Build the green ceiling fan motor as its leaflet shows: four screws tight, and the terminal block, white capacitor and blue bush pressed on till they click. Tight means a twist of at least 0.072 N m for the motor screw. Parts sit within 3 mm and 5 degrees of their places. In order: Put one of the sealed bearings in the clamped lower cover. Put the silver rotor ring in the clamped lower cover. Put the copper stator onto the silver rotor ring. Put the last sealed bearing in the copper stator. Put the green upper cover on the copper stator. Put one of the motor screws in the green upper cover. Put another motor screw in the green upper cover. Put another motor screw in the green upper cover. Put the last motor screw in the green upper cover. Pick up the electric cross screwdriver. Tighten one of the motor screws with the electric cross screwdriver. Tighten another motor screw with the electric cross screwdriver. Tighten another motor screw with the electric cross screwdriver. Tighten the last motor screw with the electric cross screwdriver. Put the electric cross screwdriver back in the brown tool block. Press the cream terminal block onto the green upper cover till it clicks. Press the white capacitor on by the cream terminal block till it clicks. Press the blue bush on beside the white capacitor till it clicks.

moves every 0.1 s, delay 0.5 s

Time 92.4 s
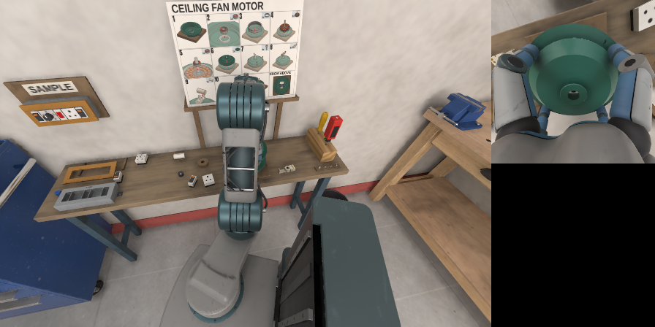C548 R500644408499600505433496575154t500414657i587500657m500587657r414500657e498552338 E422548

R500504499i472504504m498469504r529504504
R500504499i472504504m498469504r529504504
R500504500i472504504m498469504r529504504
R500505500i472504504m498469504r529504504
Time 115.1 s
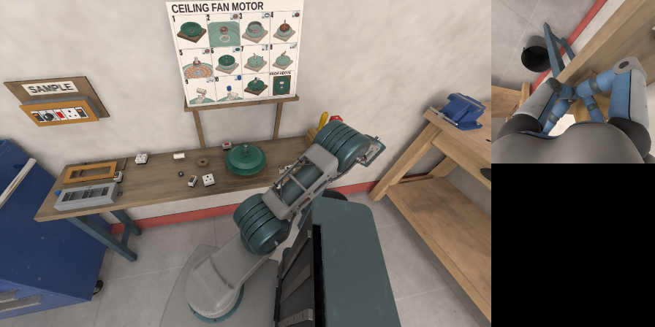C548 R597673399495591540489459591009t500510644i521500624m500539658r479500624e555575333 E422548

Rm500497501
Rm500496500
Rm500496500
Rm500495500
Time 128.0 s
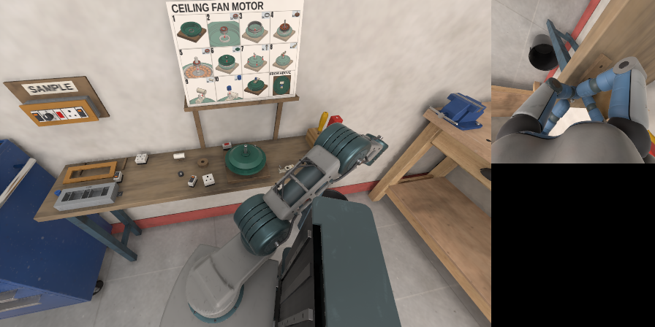C548 R604673400500591540502460591010t500510644i520500624m500539658r479500624e557577334 E422548

Rm500497501
Rm500496500
Rm500495500
Rm500495500
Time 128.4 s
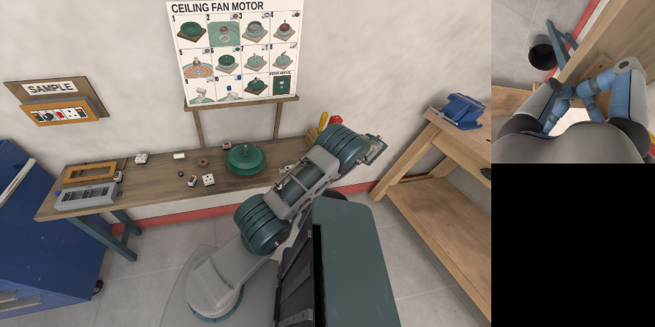C548 R604673400501591540502460591010t500510644i520500624m500539658r479500624e557578334 E422548

Rm500495499
Rm500494499
Rm500494499
Rt500500499m500494499
Rm500493498
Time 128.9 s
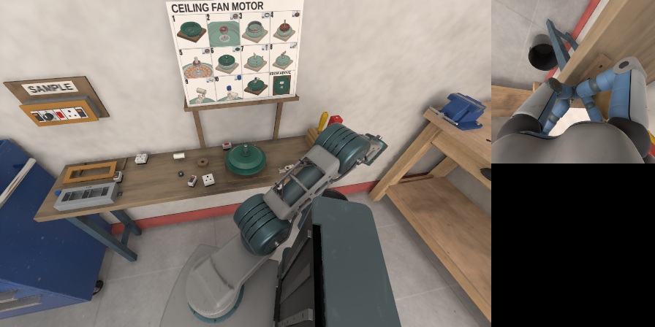C548 R604673400501591540502460591005t500510644i520500624m500534659r479500624e557578334 E422548

Rm500492497
hold
R499499500m500492497
R500498500t500501500
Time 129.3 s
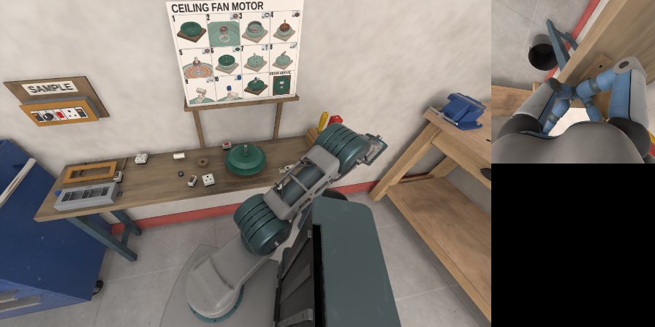C548 R604673400501591541502459591001t500510644i520500624m500530659r479500624e557578334 E422548

R500497500
R500496500
hold
hold
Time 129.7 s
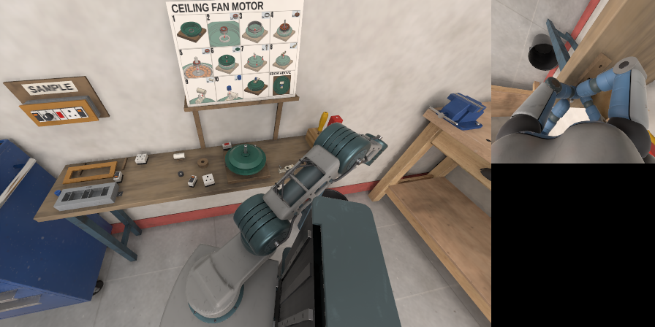C548 R604673400501591541502459591000t500509644i520500624m500529658r479500624e557577334 E422548

hold
hold
R500493500
R500485500
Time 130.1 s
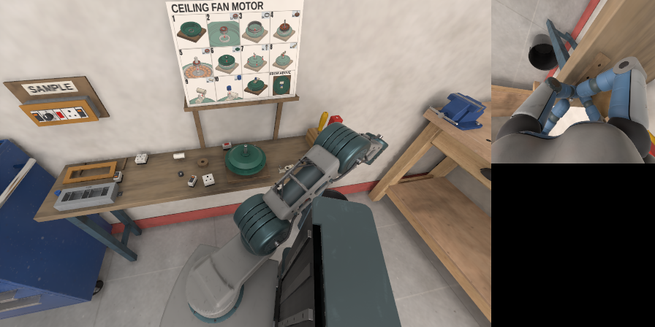C548 R604672400501591540502460591000t500508645i520500624m500527658r479500624e556577334 E422548

R500474500
R500467500500501500500
R499462500
R497460500500502501500
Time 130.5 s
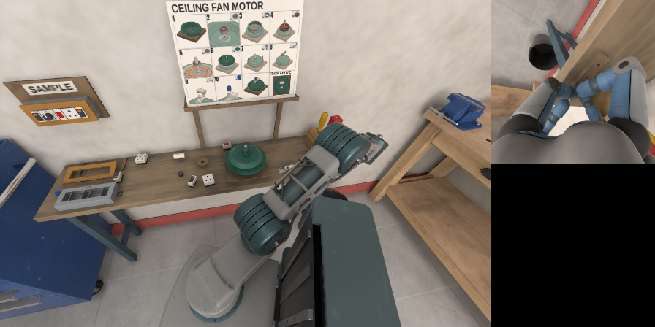C548 R604671400501591540502460591000t500508645i520500624m500527658r479500624e556577334 E422548

R487459501500504501500
R474461501501505501500e475474490
R459471502501505501500e466471490
R451483501500505501500e461473492
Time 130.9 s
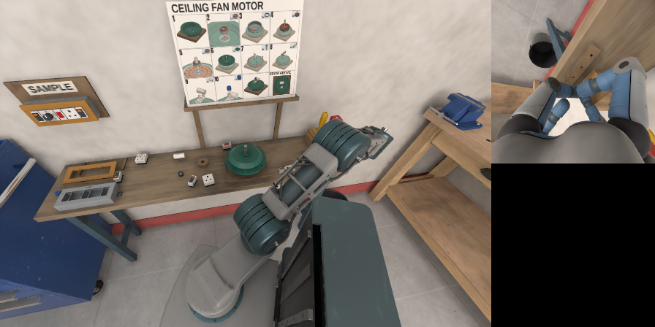C548 R604662400501591541502459591000t500508645i520500624m500527658r479500624e554573332 E422548

R446491503500505501500
R445494502500506501500
R445495501500506502500
R445495502500506502500
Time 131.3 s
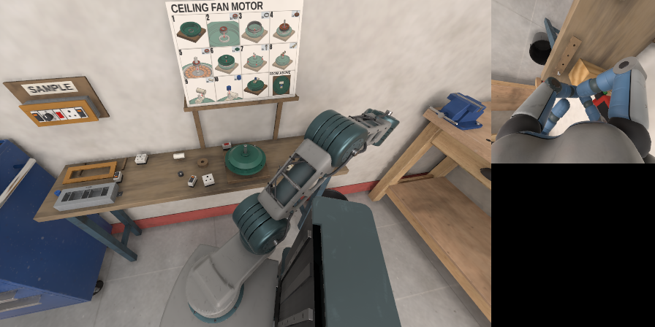C548 R598645401502591541507459591000t500508645i520500624m500527658r479500624e546565329 E422548

R445495504500506501500
R445496505500506500500
R444496506499506500500
R445497506499506501500
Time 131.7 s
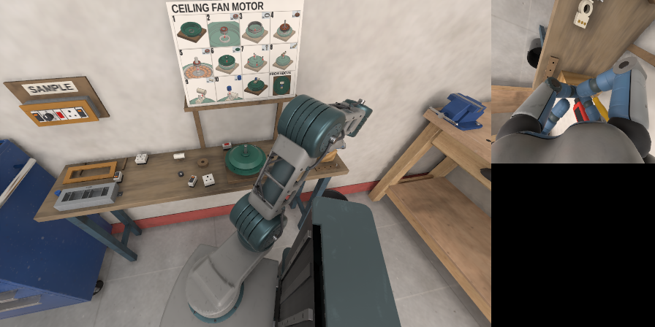C548 R577640401505591542515458589000t500508645i520500624m500527658r479500624e529554326 E422548

R445498507499506501500
R446498508500507500500
R445498510500507499500e472499496
R445499511499507499500
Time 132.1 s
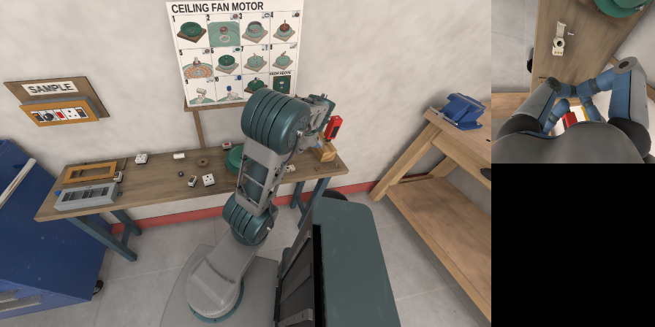C548 R554638403508590542524457587000t500508645i520500624m500527658r479500624e512550322 E422548

R446500511499507499500
R445501512499508499500
R445501512499508499500
R446501513499507499500
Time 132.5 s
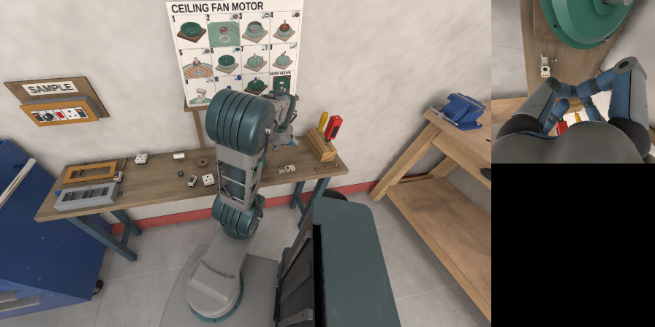C548 R532637406511590541532458585000t500508645i520500624m500527658r479500624e497548319 E422548

R446503513499507499500
R448507512500507499500
R457520509500506499500
R470532507500504499500
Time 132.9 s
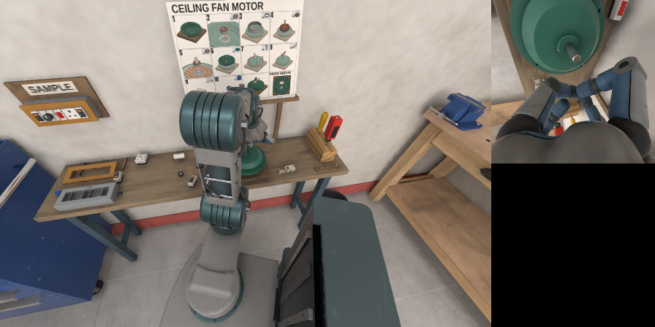C548 R509637410517591539540458581000t500508645i520500624m500527658r479500624e486548320 E422548

R485534504500502500500
R494529501
R500520499
R500513499
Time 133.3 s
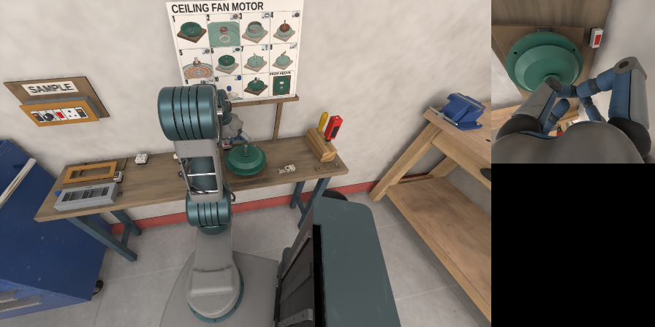C548 R487639415522591536548458577000t500508645i520500624m500527658r479500624e474549327 E422548

R500506500
hold
hold
hold
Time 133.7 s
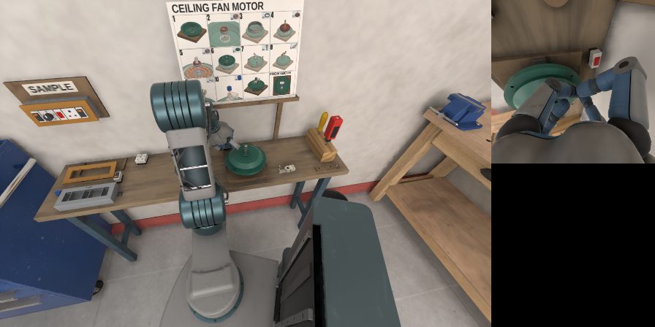C548 R479651417524591534551458575000t500508645i520500624m500527658r479500624e468551337 E422548

hold
hold
hold
R503504497
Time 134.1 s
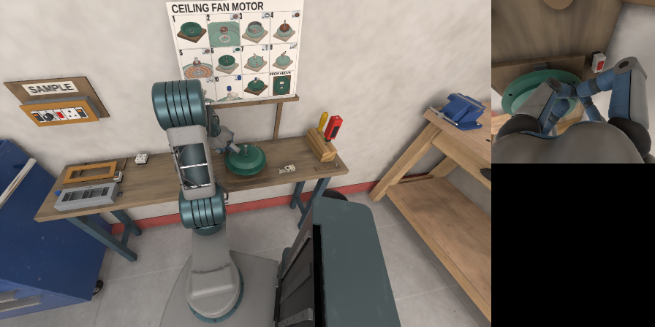C548 R479655417523591535551458575000t500508645i520500624m500527658r479500624e468552338 E422548

R505507495
R505508496
R502506498
R501504499
R500503500
hold
R501503500t500503498m500495499
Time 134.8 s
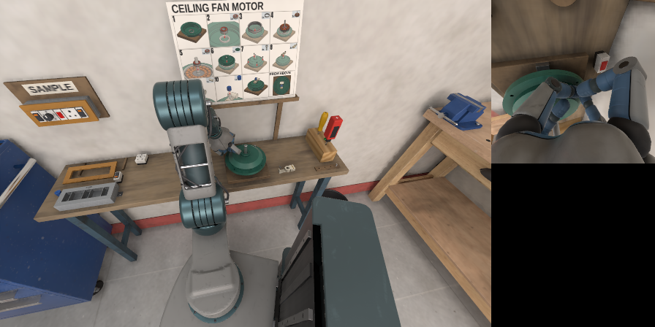C548 R480657416523591535551458575000t500508645i520500624m500527658r479500624e468552339 E422548

R501503499t500504496
R501503499t500506495
Rt500506494
Rm500493498
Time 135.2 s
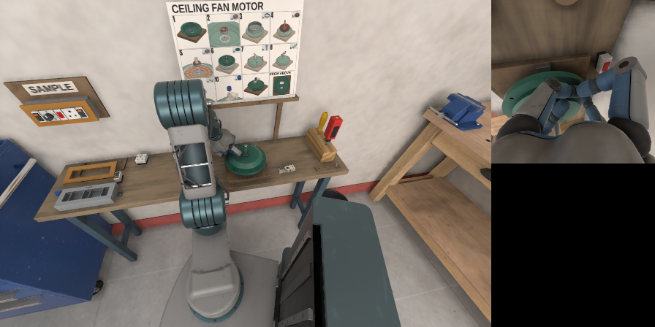C548 R480658416523591535551458575000t500508645i520500624m500527658r479500624e468552339 E422548

R500500500500500500500t500505496
Rt500502499
Rt500500502
Rt500498503
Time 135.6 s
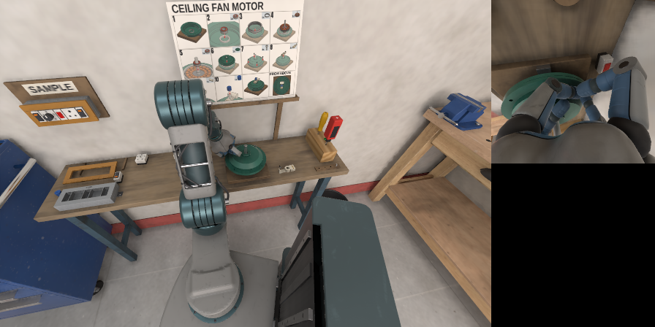C548 R480659416523591535551458575000t500510644i520500624m500528659r479500624e468552340 E422548

Rt500496504
Rt500496503
Rm500492497
Rt500499499m500492497
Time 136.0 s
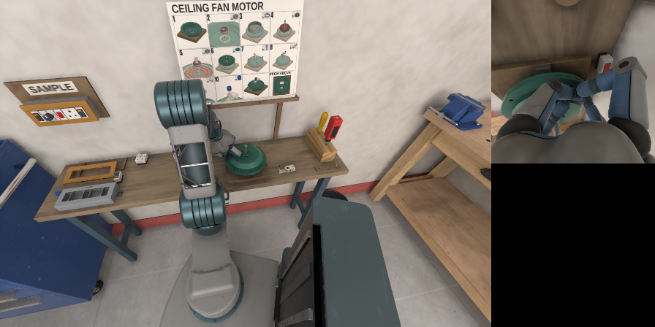C548 R480659416523591535551458575000t500512642i520500624m500529659r479500624e468552340 E422548

Rt500502497
Rt500504495m500493497
R500499499
R500498499t500501499m500496498
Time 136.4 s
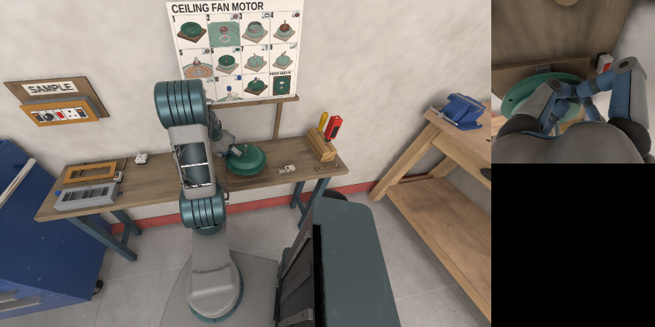C548 R480659416523591535551458575000t500508647i520500624m500526659r479500624e468552340 E422548

Rt500500501m500498499
Rm500501500
Rt500500501m500503501
R500500500m500505502
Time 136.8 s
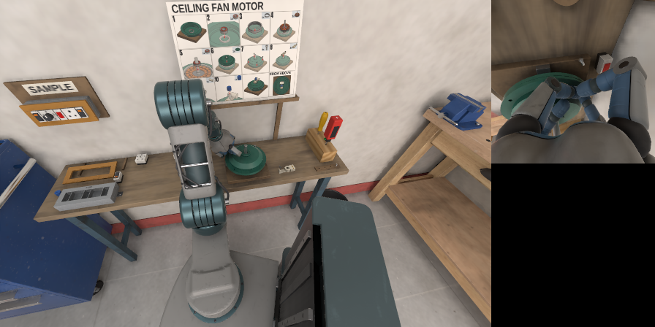C548 R480659416523591535551458575000t500510643i520500624m500523657r479500624e468552340 E422548

Rm500505502
hold
hold
Rm500500501
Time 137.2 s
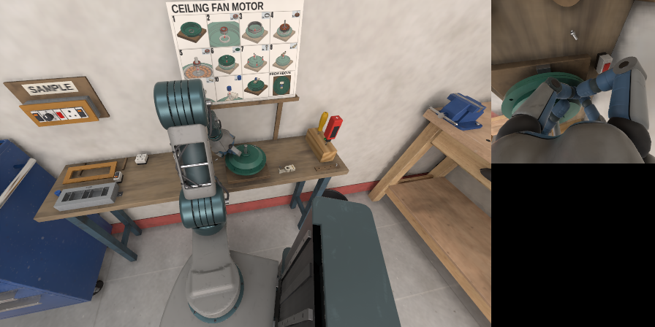C548 R480659416523591535551458575000t500510643i520500624m500522657r479500624e468552339 E422548

Rm500498500
Rm500497499
R499498500
R498492501m500497498
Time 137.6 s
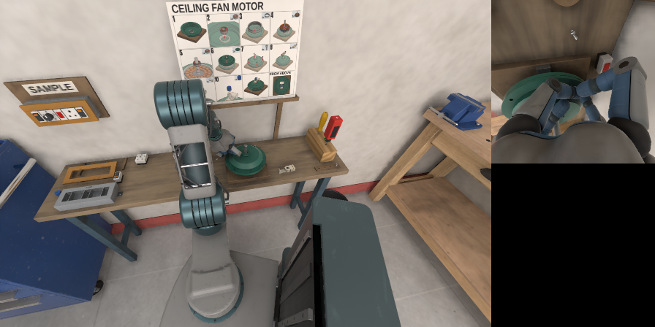C548 R480659416523591535551458575000t500510644i520500624m500527658r479500624e468552340 E422548

R497483502
R498473501m500499500
R502466500
R510461498500499500500m500501500
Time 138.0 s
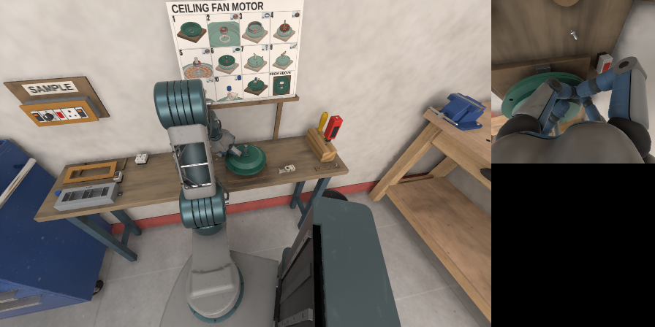C548 R480659416523591535551458575000t500510644i520500624m500526658r479500624e468552340 E422548

R521463496500498500500
R538476493500496501500
R551490490500495502500
R558498489501494502500
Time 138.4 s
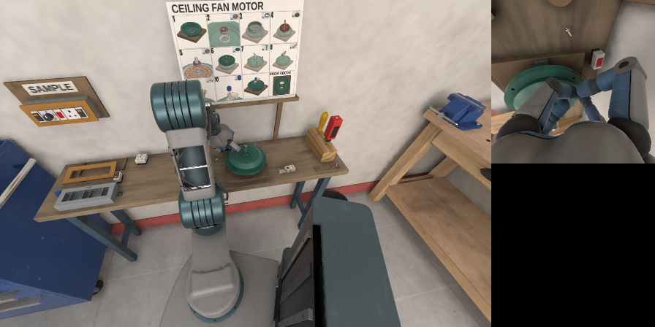C548 R479650416523591535551458575000t500510644i520500624m500524657r479500624e468551336 E422548

R557499488501494501500
R557499488501494501500
R557500489500494501500e531500493
R558500490501494502500e532500497
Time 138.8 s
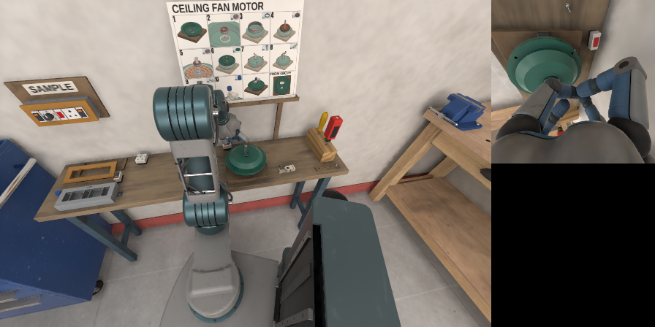C548 R491638414521591536548458577000t500510644i520500624m500524657r479500624e474549326 E422548

R558500490501494502500e531500500
R557501491500495501500e532501503
R557502492500495500500
R558502493500495500500
